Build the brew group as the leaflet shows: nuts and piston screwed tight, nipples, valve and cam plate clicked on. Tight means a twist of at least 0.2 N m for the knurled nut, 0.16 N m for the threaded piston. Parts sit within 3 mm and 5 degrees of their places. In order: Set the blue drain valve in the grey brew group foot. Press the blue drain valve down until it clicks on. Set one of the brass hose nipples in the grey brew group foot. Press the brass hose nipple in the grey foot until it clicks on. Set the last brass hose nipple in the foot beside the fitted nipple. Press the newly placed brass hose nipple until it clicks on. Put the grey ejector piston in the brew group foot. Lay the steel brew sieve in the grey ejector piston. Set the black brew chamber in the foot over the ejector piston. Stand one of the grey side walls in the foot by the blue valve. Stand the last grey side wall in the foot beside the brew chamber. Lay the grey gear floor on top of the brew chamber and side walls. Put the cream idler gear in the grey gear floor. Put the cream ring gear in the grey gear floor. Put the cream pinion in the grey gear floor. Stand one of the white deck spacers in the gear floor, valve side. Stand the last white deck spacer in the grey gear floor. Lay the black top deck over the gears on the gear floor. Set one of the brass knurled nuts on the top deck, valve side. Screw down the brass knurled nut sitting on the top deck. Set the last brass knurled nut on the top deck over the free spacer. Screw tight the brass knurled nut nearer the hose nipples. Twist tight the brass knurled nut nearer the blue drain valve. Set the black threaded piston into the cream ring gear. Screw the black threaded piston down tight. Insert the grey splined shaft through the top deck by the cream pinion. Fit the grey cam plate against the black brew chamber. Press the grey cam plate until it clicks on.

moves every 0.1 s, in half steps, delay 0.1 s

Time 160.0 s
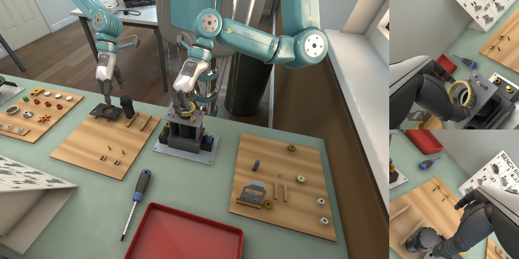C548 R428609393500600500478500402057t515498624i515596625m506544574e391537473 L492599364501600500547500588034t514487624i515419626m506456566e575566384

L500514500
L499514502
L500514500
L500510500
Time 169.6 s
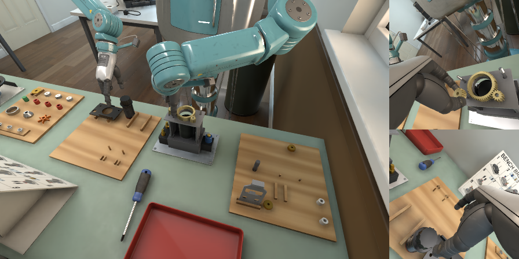C548 R428609393500600500478500402057t515498624i515596625m506544574e391537473 L482599361501600500530500405007t515469624i516438626m507456567e548543365

L500512500
L500510500
L500508500
hold
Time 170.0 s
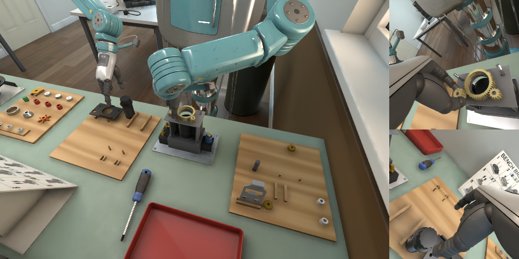C548 R428609393500600500478500402057t515498624i515596625m506544574e391537473 L482601361501600500530500404007t515469624i516438626m507456567e548544366

hold
hold
L500506500
L500514500
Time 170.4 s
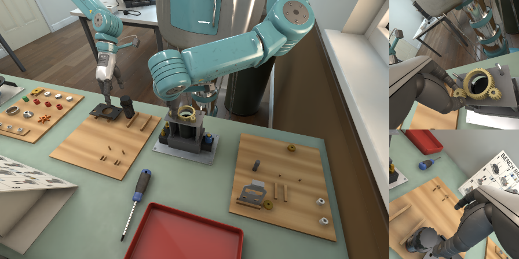C548 R428609393500600500478500402057t515498624i515596625m506544574e391537473 L482602361501600500530500405007t515469624i516438626m507456567e548544366

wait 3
Lt500497499i500503499
Lt500499500i500501500
Lt500501500i500499500
Lt500502500i500498500
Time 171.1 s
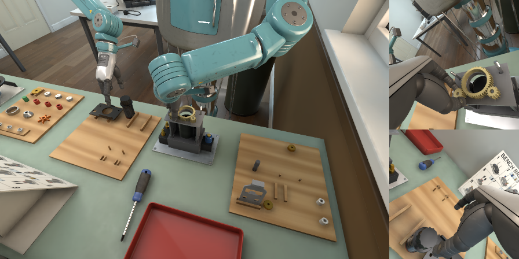C548 R428609393500600500478500402057t515498624i515596625m506544574e391537473 L482604361501600500530500405007t515469624i515438626m507456567e547545366

Lt500502500i500498500
Lt500503500i500497500
Lt500503500i500496500m500500502
hold
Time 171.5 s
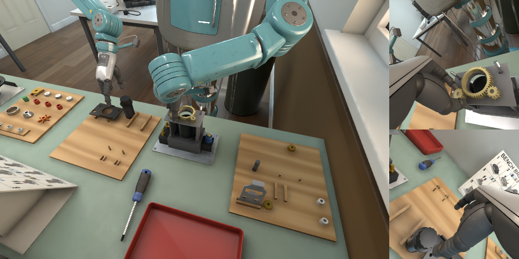C548 R428609393500600500478500402057t515498624i515596625m506544574e391537473 L482604361501600500530500405011t515472625i516435626m507456567e547545366

Lm500500502
Lm500500502
Li499500500m500500502
L500498500m500500502
L500490500m500500502
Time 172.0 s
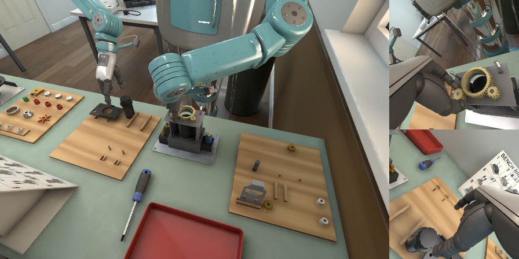C548 R428609393500600500478500402057t515498624i515596625m506544574e391537473 L482604361501600500530500405015t515474625i515432626m507456570e547545366

L500478500m500500502
L511468494500488500500m500500502
L528464485499468497500m500500502
L555472471500444496500
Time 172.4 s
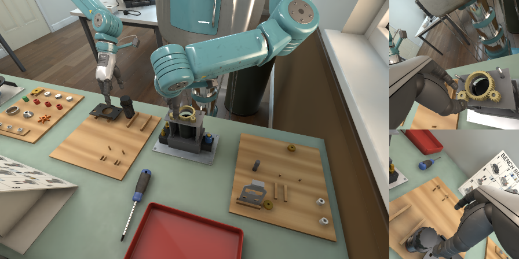C548 R428609393500600500478500402057t515498624i515596625m506544574e391537473 L483598360501600500536500407014t515474625i515432626m507456572e550543365

L585488455500422496500m500500502e636494499
L604502445499410497500e655488511
L611510444499408497500
L611518444498412495500
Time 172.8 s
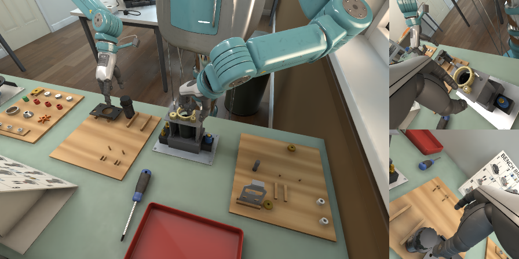C548 R428609393500600500478500402057t515498624i515596625m506544574e391537473 L502596350504600500581497441014t515474625i515432626m507456574e576542365

L610522441498414495500
L610524441498416495500
L609526443495418496500
L609528443493418495500
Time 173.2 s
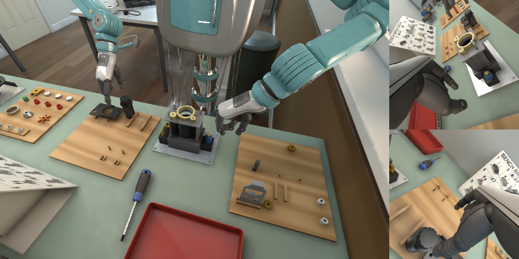C548 R428609393500600500478500402057t515498624i515596625m506544574e391537473 L526601338507600502600493501014t515474625i515432626m507456575e601537373

L609530445493418495500
L607532444493418495500
L607534444494418493500
L607538444492418493500
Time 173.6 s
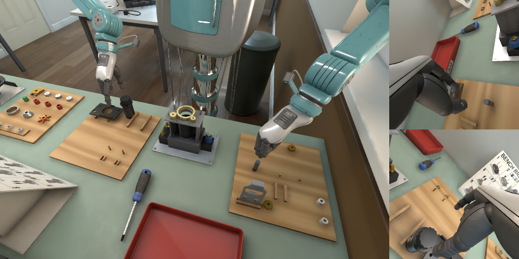C548 R428609393500600500478500402057t515498624i515596625m506544574e391537473 L552609325510599502577491563014t515474625i515432626m507456575e615528381

L605540443491418494500
L605544443490416494500
L604546445490414494500
L596552448490414494500e477546499
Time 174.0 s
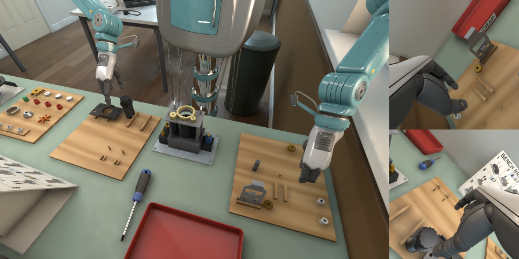C548 R428609393500600500478500402057t515498624i515596625m506544574e391537473 L571616314512599503534493594014t515474625i515432626m507456575e616530383

L585558455488418493500e464558494
L564554465490434492500
L535544482495460496500
L514528493497482497500
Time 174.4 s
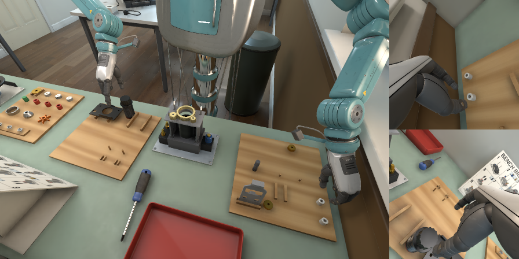C548 R428609393500600500478500402057t515498624i515596625m506544574e391537473 L588628306514599503480499598014t515474625i515432626m507456575e608542382

hold
hold
hold
hold
L498518499
